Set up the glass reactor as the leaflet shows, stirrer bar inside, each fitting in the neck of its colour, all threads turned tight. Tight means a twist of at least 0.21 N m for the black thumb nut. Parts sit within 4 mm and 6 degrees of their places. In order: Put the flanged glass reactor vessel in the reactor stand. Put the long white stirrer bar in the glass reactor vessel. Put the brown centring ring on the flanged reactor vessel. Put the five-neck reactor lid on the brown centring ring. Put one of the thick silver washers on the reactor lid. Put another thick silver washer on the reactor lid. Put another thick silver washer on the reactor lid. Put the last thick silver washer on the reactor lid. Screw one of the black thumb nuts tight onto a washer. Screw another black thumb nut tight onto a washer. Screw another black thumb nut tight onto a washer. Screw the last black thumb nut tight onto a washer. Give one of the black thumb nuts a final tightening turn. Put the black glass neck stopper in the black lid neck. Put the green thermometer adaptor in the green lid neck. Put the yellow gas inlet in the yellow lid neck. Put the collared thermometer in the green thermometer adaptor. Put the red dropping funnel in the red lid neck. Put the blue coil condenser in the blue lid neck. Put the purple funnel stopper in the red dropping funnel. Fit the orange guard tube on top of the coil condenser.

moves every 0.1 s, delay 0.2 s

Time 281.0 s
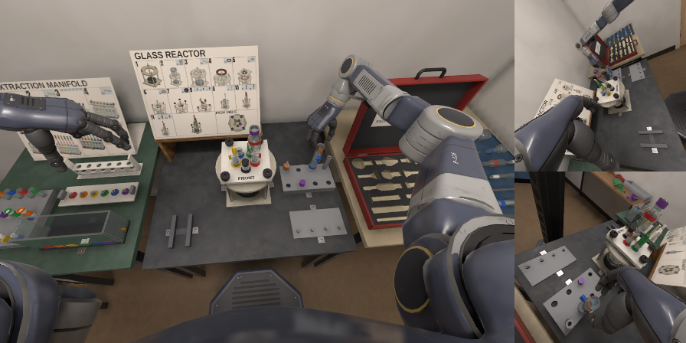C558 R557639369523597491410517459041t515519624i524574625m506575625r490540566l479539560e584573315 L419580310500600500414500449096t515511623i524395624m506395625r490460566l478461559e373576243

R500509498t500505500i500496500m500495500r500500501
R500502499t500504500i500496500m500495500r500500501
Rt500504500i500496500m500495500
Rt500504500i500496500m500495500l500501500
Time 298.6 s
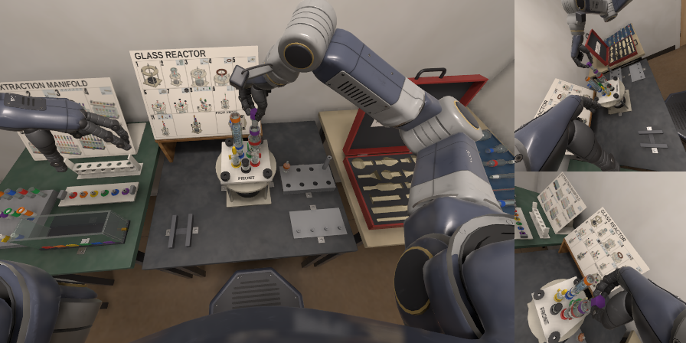C558 R497588349500600500439500579015t515531624i524560625m506562625r490543555l478542551e584571316 L419581311500600500414500449096t515511623i524395624m506395625r490460566l478461559e373576244

R501505498
R501508499500498500500
R501512499t499515495m500490495
R501513499
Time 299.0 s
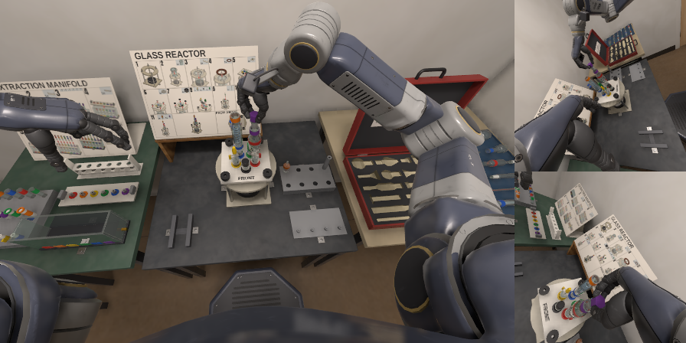C558 R497590349501600501430500572015t515531624i524560625m506562625r490543555l478542551e585573314 L419580311500600500414500449096t515511623i524395624m506395625r490460566l478461559e373576244

R501511498
R501509498
R501505499
hold
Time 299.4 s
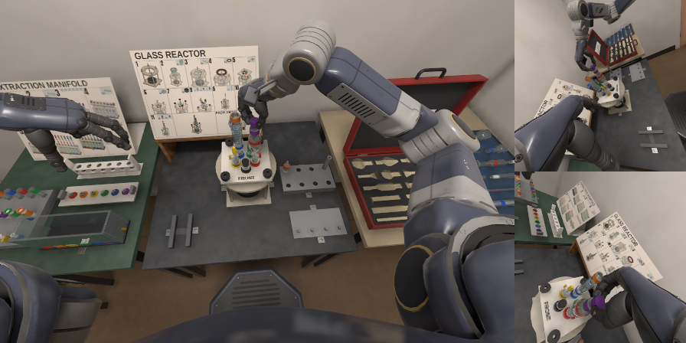C558 R497595349501600501430500571015t515530624i524560625m507562625r490543555l478542551e586575313 L419580311500600500414500449096t515511623i524395624m506395625r490460566l478461559e373576244

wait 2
R501499499t499512497i499496499m499492497
Rt500504499i500499500m500497499
Rt500499500i500501500m500501500
R501498499t500498500i500502500m500502500
R501491499t500497500i500503500m500503500
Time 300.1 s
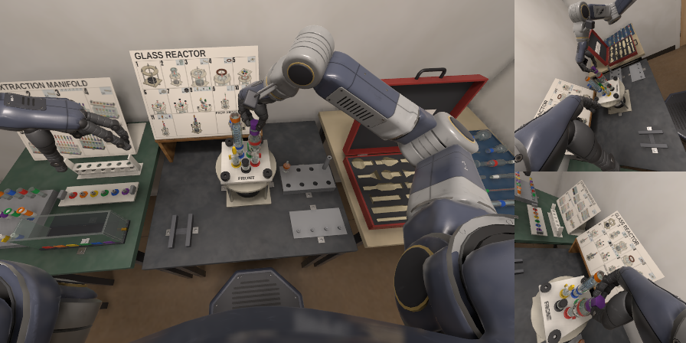C558 R497596349501600501430500571017t515529624i524560625m507563625r490543555l478542551e586576313 L419580311500600500414500449096t515511623i524395624m506395625r490460566l478461559e373576244

R501484499t500501500i500500499m500499500
R502480502t500496500i500505500m500504500e499486504
R503481506t500492500i500511500m500509500r500499502l500499501
R507494514i500511501m500510500r500498506l500498503
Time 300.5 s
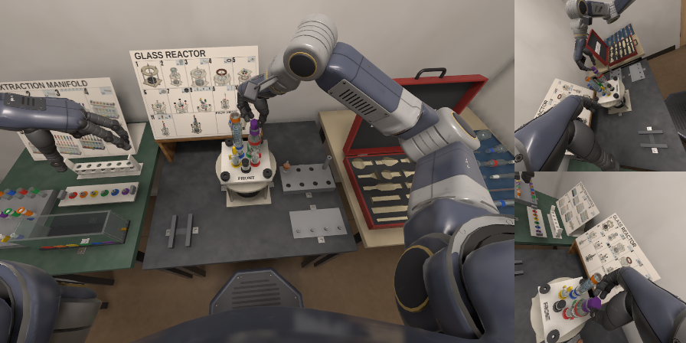C558 R497592349501600501430500571020t515528624i524562624m507564625r490543555l478542551e585574314 L419580311500600500414500449096t515511623i524395624m506395625r490460566l478461559e373576244

R511510522r500498504l500498505
R518529527i500503500r500498506l501499503
R524543527r500499505l501499505e512526486
R527551522500500501500r500499505e515529481
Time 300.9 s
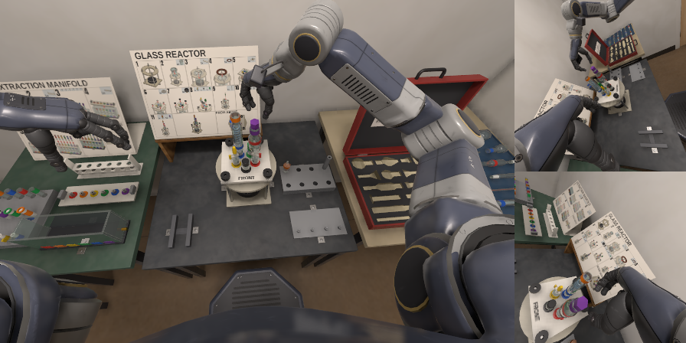C558 R501592357501600501430500571039t515520624i524573625m507574625r490541560l478540554e586572314 L419580311500600500414500449096t515511623i524395624m506395625r490460566l478461559e373576244

R528553516r500500502l501499504e513531479
R528554510r500500501e512531477
R528555506500500500500r500500501e510530475
R528556502e508529474
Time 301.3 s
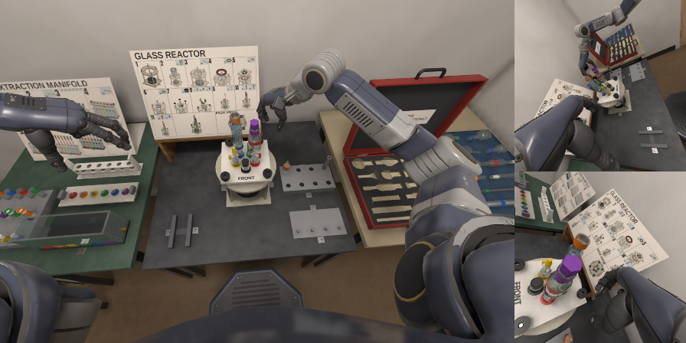C558 R514618367500600500430500571040t515519624i524574625m507574625r490540565l479539559e593589304 L419580310500600500414500449096t515511623i524395624m506395625r490460566l478461559e373576244

R527555499e507527474
R524550497e504523476
R520544496e502519479
R514536496
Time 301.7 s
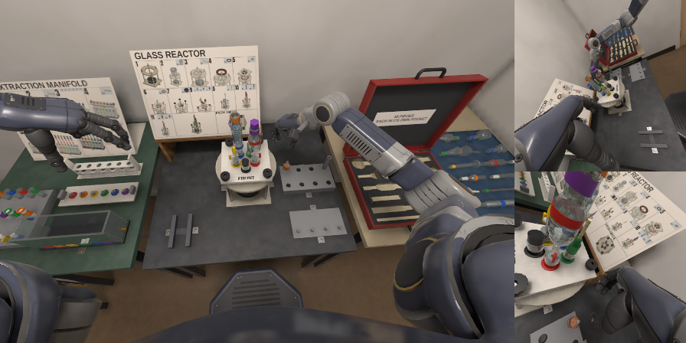C558 R525643367500600500430500571040t515519624i524574625m507574625r490540566l479539560e596601292 L419580310500600500414500449096t515511623i524395624m506395625r490460566l478461559e373576244

R509528496
R505519497
R502510499
R501504499
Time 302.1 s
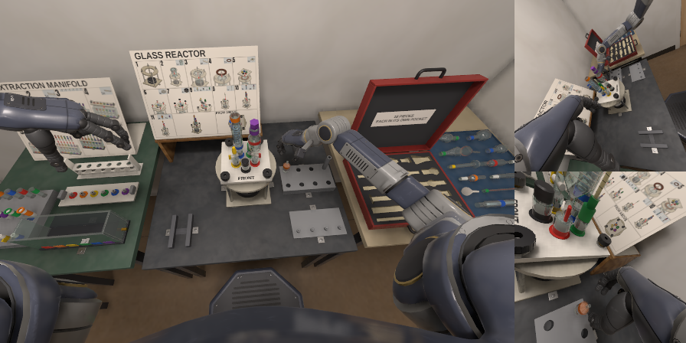C558 R530656366500600500430500571040t515519624i524574625m507574625r490540566l479539560e595606286 L419580311500600500414500449096t515511623i524395624m506395625r490460566l478461559e373576244

R500502499
hold
hold
hold
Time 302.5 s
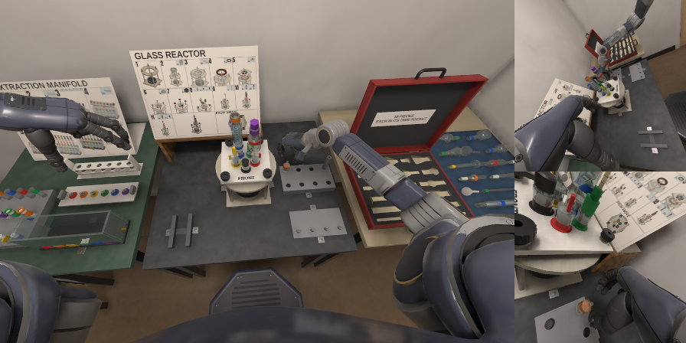C558 R530658366500600500430500571040t515519624i524574625m507574625r490540566l479539560e595607286 L419580311500600500414500449096t515511623i524395624m506395625r490460566l478461559e373576244

hold
hold
R500499499
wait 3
R501507500
R501515500
R500522499
R500525499t500502500i500498500m500498500
